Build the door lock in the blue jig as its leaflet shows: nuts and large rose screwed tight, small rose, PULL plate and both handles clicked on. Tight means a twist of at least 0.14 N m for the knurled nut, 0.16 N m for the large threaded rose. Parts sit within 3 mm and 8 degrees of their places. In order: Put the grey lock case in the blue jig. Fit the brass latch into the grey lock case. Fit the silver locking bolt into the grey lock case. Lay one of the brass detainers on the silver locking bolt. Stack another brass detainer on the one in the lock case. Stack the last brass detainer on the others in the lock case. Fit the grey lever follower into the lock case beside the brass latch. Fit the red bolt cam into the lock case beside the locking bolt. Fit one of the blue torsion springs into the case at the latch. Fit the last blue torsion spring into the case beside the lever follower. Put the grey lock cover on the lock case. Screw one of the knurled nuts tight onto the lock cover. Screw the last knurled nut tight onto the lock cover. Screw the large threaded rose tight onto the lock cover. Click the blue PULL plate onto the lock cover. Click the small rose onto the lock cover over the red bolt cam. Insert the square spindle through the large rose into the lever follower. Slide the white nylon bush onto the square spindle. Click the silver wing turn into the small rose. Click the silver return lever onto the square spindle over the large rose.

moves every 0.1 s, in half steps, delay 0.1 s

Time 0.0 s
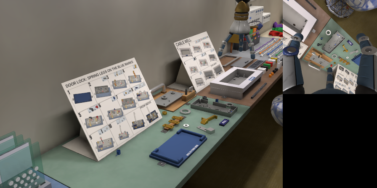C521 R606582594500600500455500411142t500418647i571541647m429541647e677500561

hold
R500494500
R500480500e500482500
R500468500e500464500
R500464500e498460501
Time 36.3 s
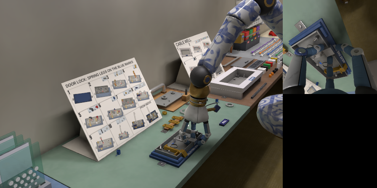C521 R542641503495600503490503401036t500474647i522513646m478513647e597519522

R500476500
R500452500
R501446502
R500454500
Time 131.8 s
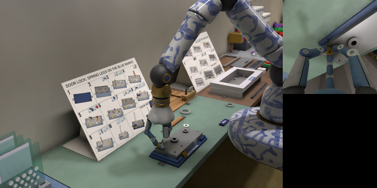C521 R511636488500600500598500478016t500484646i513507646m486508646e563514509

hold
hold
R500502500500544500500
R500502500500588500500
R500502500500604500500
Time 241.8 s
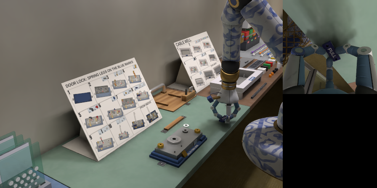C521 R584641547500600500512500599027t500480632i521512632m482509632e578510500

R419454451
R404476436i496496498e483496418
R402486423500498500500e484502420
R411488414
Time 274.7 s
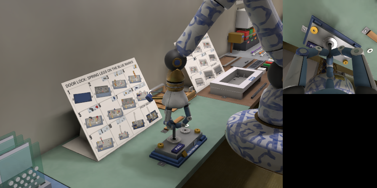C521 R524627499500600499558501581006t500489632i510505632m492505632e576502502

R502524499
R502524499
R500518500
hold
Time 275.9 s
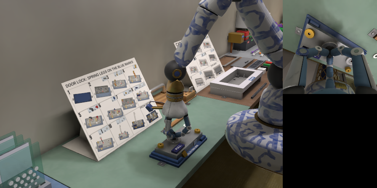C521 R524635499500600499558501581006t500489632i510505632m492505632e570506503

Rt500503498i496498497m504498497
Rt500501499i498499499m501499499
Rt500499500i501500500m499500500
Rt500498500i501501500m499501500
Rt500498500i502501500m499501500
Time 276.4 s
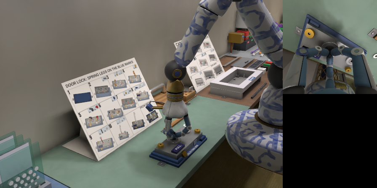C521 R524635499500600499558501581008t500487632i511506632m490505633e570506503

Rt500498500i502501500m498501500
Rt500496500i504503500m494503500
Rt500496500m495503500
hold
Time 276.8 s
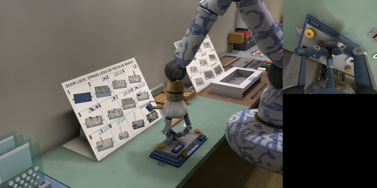C521 R524635499500600499558501581018t500483632i515508632m485508633e570506503

hold
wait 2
R501468502t500494501i504503501m495503500
R503438505500502500500t500492501i507504501m493504500e548472504
R511424524500508500500t500493500e561468508
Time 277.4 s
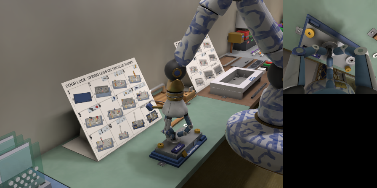C521 R524631499500600499559501581025t500479633i518510633m483510633e575503503

R519430549502516499500
R530466577502524499500
R538510600502532499500m499501500
R543540613500536500500
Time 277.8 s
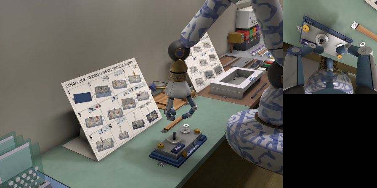C521 R530621515500600499572500569036t500474632i523513633m478513633e584499506

R546552614500538500500
R545554610502536499500
R543552604502534499500
R532550580503526501500
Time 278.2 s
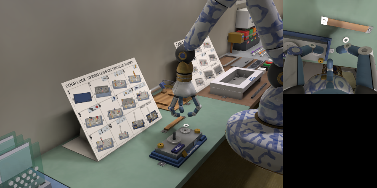C521 R538631536500600499586501550036t500474632i523513633m477513633e579503517

R519544549503516501500
R509526520
R503508505502502499500
hold
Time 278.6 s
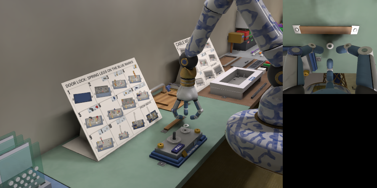C521 R542639545500600499591501541036t500474632i523513633m477513633e576506522

hold
R500514500
R502530499
R501534497
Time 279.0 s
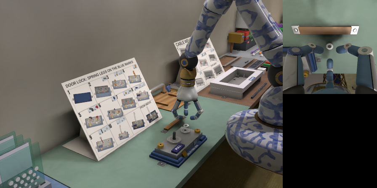C521 R542641545500600500591500541036t500474632i523513633m477513633e574508523

R499530498503500501500
R500528500
R502524499
R500512500
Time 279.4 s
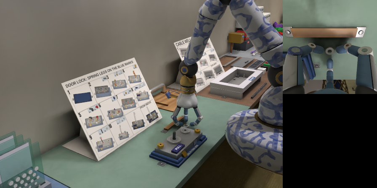C521 R542648545500600501591500541036t500474632i523513633m477513633e569511525

hold
R500500500
hold
Rt500503501i497498500m503498500
Rt500505500i495497499m504497500
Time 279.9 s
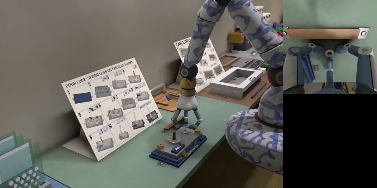C521 R542649545500600501591500541033t500476633i521512633m479512633e569512525

Rt500505500m505497500
Rt500504500i495497500m505497500
Rt500503500i496498500m505498500
Rt500503500i496498500m505498500
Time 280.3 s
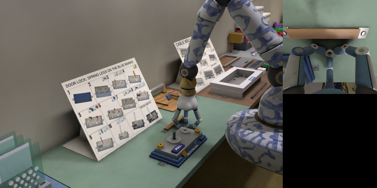C521 R542649545500600501591500541022t500480633i516509633m484509633e569512525

Rt500504500i495497500m505497500
Rt500504500i499500500m501499500
Rt500500499i497499498m503498498
Rt500502497i495497496m505497496
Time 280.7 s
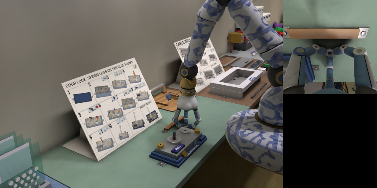C521 R542648545500600501591500541019t500482633i515509633m485508634e569512525

hold
hold
R499474498t500502499i496498498m504499497e520484496
R496444493500498500500
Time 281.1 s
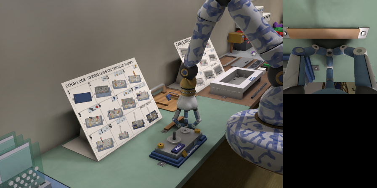C521 R542647544500600501591500541018t500482632i514508632m486508632e571510525

R490428473500494500500
R479428448499488498500
R466446420499482498500
R460464401500478500500
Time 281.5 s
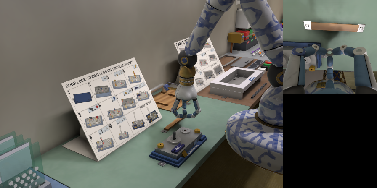C521 R537632534500600501587500549018t500482632i514508632m486508632e579502514

R457476391500476500500
R454476389498476501500
R456478392497476499500
R460482401500478500500
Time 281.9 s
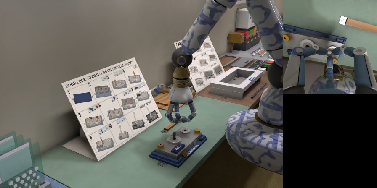C521 R528627510499600501577500564018t500482632i514508632m486508632e579501503

R469498426500484500500
R482510453498490501500
R491512480
hold
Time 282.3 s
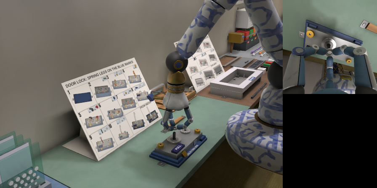C521 R524628499499600502572500570018t500482632i514508632m486508632e576502499

hold
hold
R501500502i496497497m504499499
R503504501
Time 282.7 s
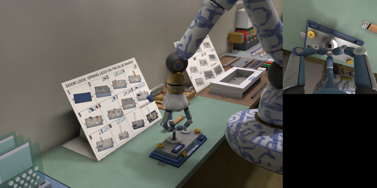C521 R524628499499600501572500570018t500482632i514508632m486508632e576502499

R503508501
R503510501t500501499i497498498m502500499
R501512502
R500512500
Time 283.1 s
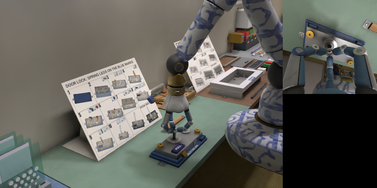C521 R524631499499600501572500570018t500482632i514508632m487508633e574503499

R500508500m502499499
hold
hold
hold
R500488500
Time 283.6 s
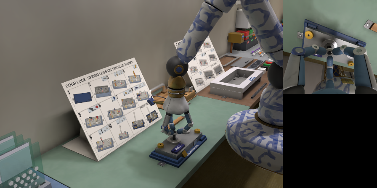C521 R524631499499600501572500570018t500482632i514508632m486508633e573503499

R498480501
R498484501
hold
R500500500
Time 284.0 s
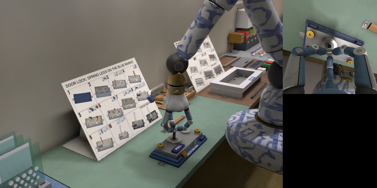C521 R524628499499600501572500570018t500482632i514508632m486508633e575502499

hold
hold
R500502500
R502504499
R502504499
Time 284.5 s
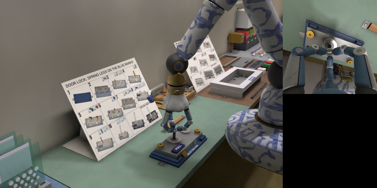C521 R524629499499600501572500570018t500482632i514508632m486508633e575502499

R500506500
R501510502e491506509
R501512502
R500508500
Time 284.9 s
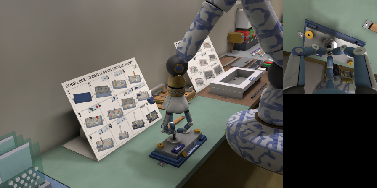C521 R524631499499600501572500570018t500481632i514508632m486508633e574503500

hold
hold
hold
R500510500
R500524500
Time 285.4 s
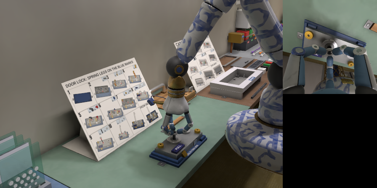C521 R524632499499600501572500570018t500481632i514508632m486508633e573504500

R500530500
R502526499
R503514501i498498498m501498498
R500504500
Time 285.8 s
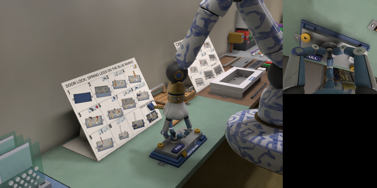C521 R524637499499600501572500570018t500481632i514507632m487508632e569506500

R500502500t500502499
Ri497498498m502498499
Ri498498498
Rt500501500i499499500m501499500
Rt500499500i501500500m499500500
Rt500498500i501501500m499501500
Rt500497500i502501500m498501500
Rt500497500i503502500m497502500
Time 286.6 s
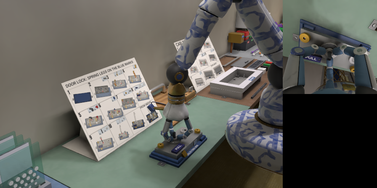C521 R525638499499600501572500570021t500479632i515508632m485508631e569506500

Rt500495500i506504500m494504500
Rt500497501m494503501
Ri504503501m496503501
Rm498501501
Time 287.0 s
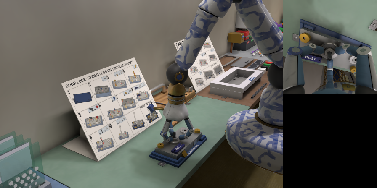C521 R525638499499600501572500570033t500475633i521512633m479512632e569506500

hold
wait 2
R500470500t500502499i499499499m501499499
R501440502500498500500t500504498i496498498m504498498
R506420515500494500500t500501500i499500500m501500500
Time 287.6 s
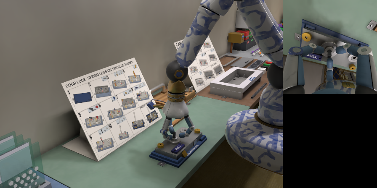C521 R525631499499600501571500570030t500477632i520511632m480511632e574503500

R510420535499486498500t500502499i497499499m503499499
R518442572499472498500t500503499i497498499m503498499
R527470601501462497500t500500501i500500501m500500501
R532492619501456497500t500501500i499499500m501499500
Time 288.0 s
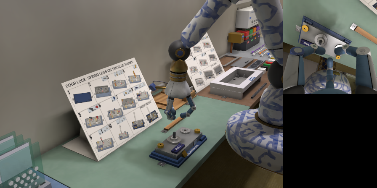C521 R528619513499600501557500582025t500479631i518510631m483510631e585498505

R534502622502452499500t500499501i501501501m498501501
R535506624502450499500
R535506624502452499500
R534506622502452499500
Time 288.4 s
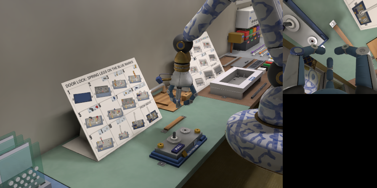C521 R536620543499600500519500598027t500479632i518511632m481511632e587499515

R535508624502450499500
R534506622502450499500
R534506622502452499500e511522567
R537506623502452499500
